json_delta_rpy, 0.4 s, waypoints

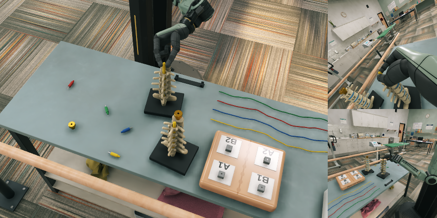R 345 -450 265, 51 -76 -40, -83 -55 -2, 0, tips 20 43 148, 22 67 150, 8 54 76, -13 52 67. Base. Camera 867 -1078 1097, -38 46 -81, 77 64 1

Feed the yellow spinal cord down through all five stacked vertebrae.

{"arm": {"position": {"x": 0.0, "y": -0.4, "z": -22.6}, "thumb": {"thumb_x": 2.3, "thumb_y": 11.9, "thumb_z": -3.9}, "index": {"index_x": 1.5, "index_y": -11.8, "index_z": -4.1}, "middle": {"middle_x": 0.0, "middle_y": 0.0, "middle_z": -0.2}, "ring": {"ring_x": 0.0, "ring_y": 0.1, "ring_z": 0.0}}}
